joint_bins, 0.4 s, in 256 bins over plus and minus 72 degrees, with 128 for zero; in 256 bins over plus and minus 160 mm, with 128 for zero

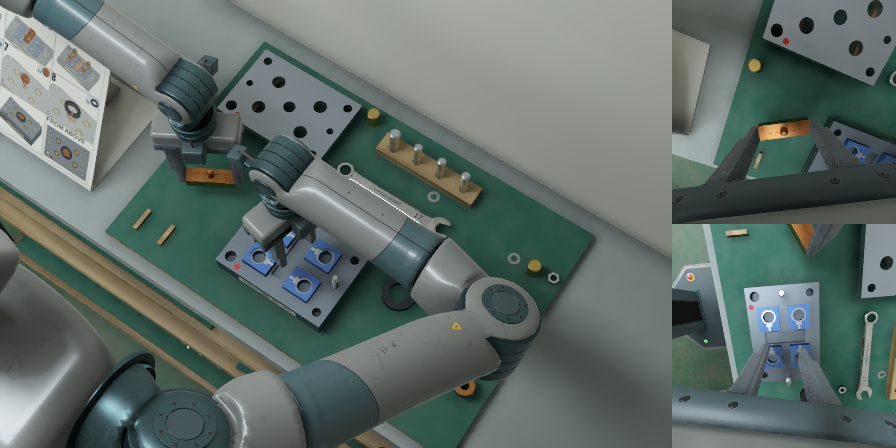R joints 64 28 -87 119 65 -92 12, 462 -76 113, 0 0 -100, 97 -23 0, 48. L joints 79 30 -110 113 -110 71 -63, 498 116 80, 0 0 -100, 50 -87 0, 79. Torso joints 829. Base. Camera -10 -527 1658, 32 25 -92, 57 -82 -3

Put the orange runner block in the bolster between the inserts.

125 146 136 122 131 132 143 95 126 111 137 125 131 139 194 139 128 128 128 128
